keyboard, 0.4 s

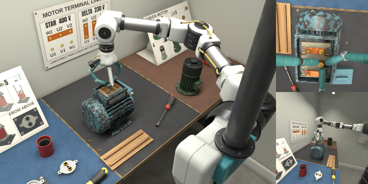R -95 760 910, 0 100 0, -31 0 95, 14, tips 0 -13 167, 11 6 167, -11 7 167. Base. Camera 947, 3 65 76, 100 -5 0

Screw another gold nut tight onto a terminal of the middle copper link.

> q40 x8 thumb 0 5 0 index -4 -2 0 middle 4 -3 0
